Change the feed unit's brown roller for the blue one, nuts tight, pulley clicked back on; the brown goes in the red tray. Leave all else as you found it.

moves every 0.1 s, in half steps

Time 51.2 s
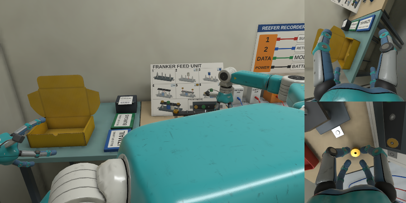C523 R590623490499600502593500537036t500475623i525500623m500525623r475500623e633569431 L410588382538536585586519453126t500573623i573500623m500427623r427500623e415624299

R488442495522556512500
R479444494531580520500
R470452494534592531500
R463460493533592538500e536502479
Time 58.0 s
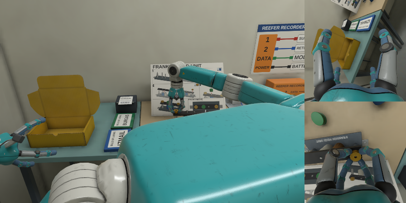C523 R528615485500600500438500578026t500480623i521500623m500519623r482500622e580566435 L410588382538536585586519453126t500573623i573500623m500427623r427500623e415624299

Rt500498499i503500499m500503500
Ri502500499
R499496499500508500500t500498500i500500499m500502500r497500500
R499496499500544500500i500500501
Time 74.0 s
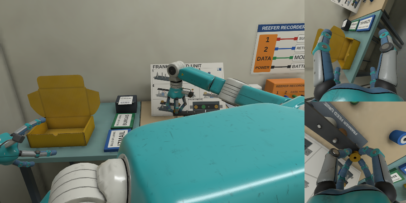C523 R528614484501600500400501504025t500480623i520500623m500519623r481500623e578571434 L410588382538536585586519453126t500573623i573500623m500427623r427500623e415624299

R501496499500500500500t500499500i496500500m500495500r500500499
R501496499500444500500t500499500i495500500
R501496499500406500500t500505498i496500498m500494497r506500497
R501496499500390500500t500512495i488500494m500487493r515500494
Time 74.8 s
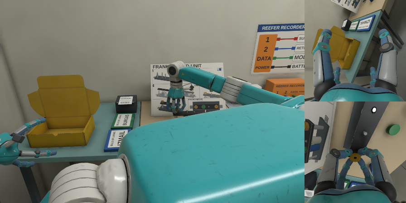C523 R528614484500600500470500405021t500482623i518500623m500517623r483500623e579569434 L410588382538536585586519453126t500573623i573500623m500427623r427500623e415624299

R500494500500390500500t500512494i483500491m500483491r517500492
R500496500500390500500t500513494m500482490r518500491
R500496500500388500500t500514493i481500490m500480489r519500490
R500494500500388500500i480501489m501479488r520501489
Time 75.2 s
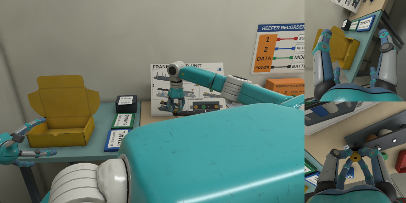C523 R528614484500600500550499413021t500483623i517500623m500517623r483500623e579568434 L410588382538536585586519453126t500573623i573500623m500427623r427500623e415624299

R500494500500388500500t500514493i480501489r520501489
R500494500500388500500i480501489m501479488r520501489
R500494500500388500500i480501489m501479488r521501489e499502499
R500494500500388500500
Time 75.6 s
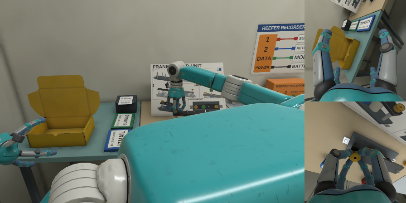C523 R528614484500600499598500479021t500483623i517500622m500517623r483500623e580568435 L410588382538536585586519453126t500573623i573500623m500427623r427500623e415624299

R500494500500388500500
R500494500500388500500i481501489m501479488r521501488
R500494500500388500500i481501489m501479488r521501488
R500494500500388500500i481501489m501479488r521501488
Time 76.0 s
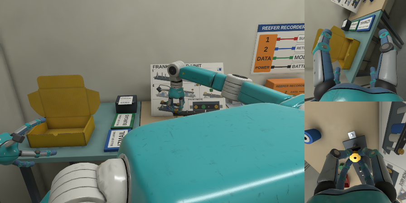C523 R528614484500600499587500550021t500483623i517500622m500517623r483500623e580567435 L410588382538536585586519453126t500573623i573500623m500427623r427500623e415624299

R500494500500390500500i481502489m501479488r521502488
R500494500500390500500i481502490m501479489r521502488
R500494500500388500500i481502490m501480489r521502488
R500494500500388500500i481502490m501480489r521502488
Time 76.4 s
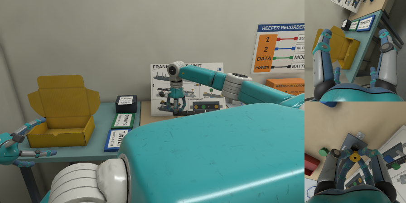C523 R528614484501600499511501599021t500483623i517500622m500517623r483500623e580566435 L410588382538536585586519453126t500573623i573500623m500427623r427500623e415624299

R500494500500388500500i481502490m501480489r521502488
R500494500500388500500i481502490m501480489r521502488
R500494500500402500500t500510495i487501494m501486493r514501493
R500494500501442501500t500502499i497500499m500497499r504500499
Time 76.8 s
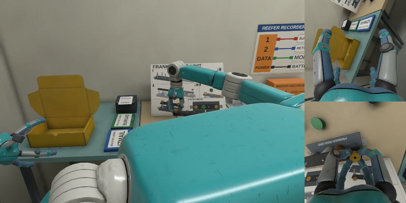C523 R528614484501600499441501580021t500482623i517500623m500517623r483500623e579565435 L410588382538536585586519453126t500573623i573500623m500427623r427500623e415624299

R500494500501478501500t500499500i501500500m500501500r499500500
R501494499500494500500t500498500i502500500m500502500r498500500
Rt500497499i503500499m500503499r497500499
Rt500496499i504500499m500506499r495500499
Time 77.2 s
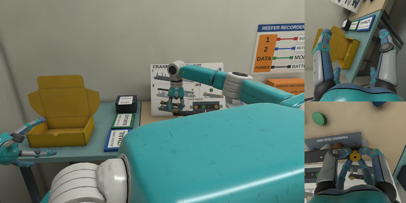C523 R528614485500600500437501577027t500479623i520500623m500519623r480500623e580565435 L410588382538536585586519453126t500573623i573500623m500427623r427500623e415624299

Ri504500500m500505500r496500500
Rt500498500
R499498499500514500500r498500501
R499498499500552500500
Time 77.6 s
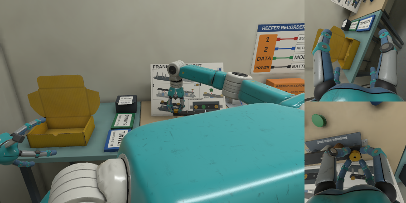C523 R528614484500600499444501583034t500476623i524500623m500523623r477500623e580565435 L410588382538536585586519453126t500573623i573500623m500427623r427500623e415624299

R501498499500586500500e499512499
R501498499500600500500
R501498499500604500500
R500496497501604501500
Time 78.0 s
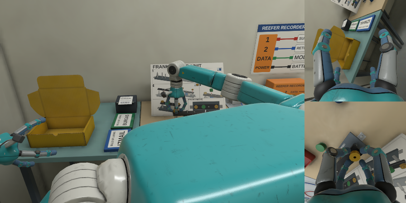C523 R528614485500600499515501599034t500476623i524500623m500524623r476500623e579566434 L410588382538536585586519453126t500573623i573500623m500427623r427500623e415624299

R500498497501604501500
R501498499500604500500
R500498500500604500500
R499496499500602500500
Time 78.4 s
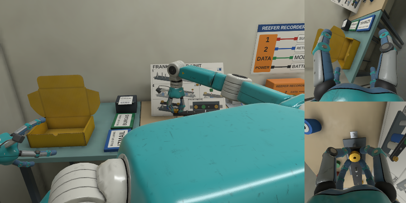C523 R528614485500600499580500560034t500476623i524500623m500524623r476500623e579567434 L410588382538536585586519453126t500573623i573500623m500427623r427500623e415624299

R500496497500602500500
R501496499501604501500
R501498499501604501500
R501498499500604500500
